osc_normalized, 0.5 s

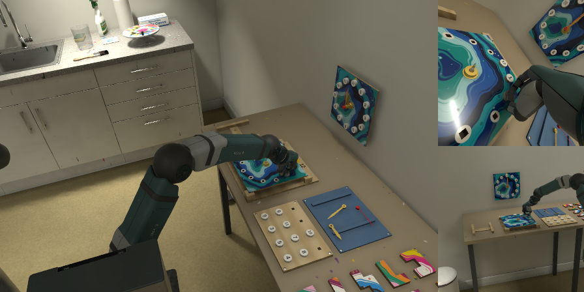R 320 -621 25, 1 -1 -100, 38 -92 1, 0, tips 17 40 104, 20 50 105, 6 44 67. Base. Camera -486 -182 872, 77 -19 -61, -30 -95 -9

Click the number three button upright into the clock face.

[0.024, 0.027, 0.310, -0.004, -0.003, 0.014, 0.63, -0.021, -0.189, 0.066, -0.030, 0.202, 0.066, 0.000, 0.000, 0.039, 0.001, 0.000, 0.002]
